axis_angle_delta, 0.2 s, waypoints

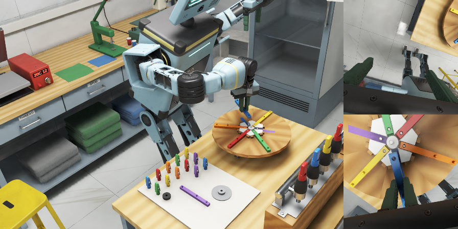R 414 -61 142, -1 0 -100, -60 -80 1, 13. L 276 257 399, 0 0 -100, 0 -100 0, 110. Base. Camera 1029 -1241 1023, -55 62 -56, 78 61 -8

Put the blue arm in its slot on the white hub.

right position: 0.0 0.0 -2.2; rotation: 0.70 -0.17 -0.69 0.5; gripper: 0.0
left position: 0.0 0.0 0.1; rotation: -0.16 -0.89 0.42 0.1
base: 0.0 0.0 0.0
